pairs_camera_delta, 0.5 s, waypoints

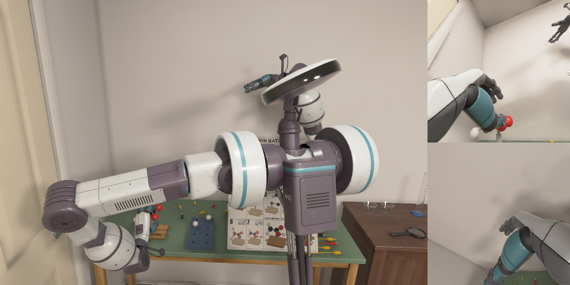R 168 -266 1460, -93 34 13, 7 -20 98, 119, tips 21 -14 152, 30 130 154, 6 130 155. L -274 335 1374, 19 -6 98, 30 95 0, 38, tips 21 -29 153, 34 -87 154, 9 -87 154. Base. Camera 926, 1 -95 -32

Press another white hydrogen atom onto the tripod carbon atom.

R: position x=+0 y=+0 z=+0 thumb thumb_x=+0 thumb_y=+0 thumb_z=+0 | L: position x=+73 y=-17 z=+28 rotation rx=+1.3 ry=+7.1 rz=+34.2 grip=-1 thumb thumb_x=+0 thumb_y=-1 thumb_z=+0 index index_x=+0 index_y=+1 index_z=+0 middle middle_x=+0 middle_y=+0 middle_z=+0
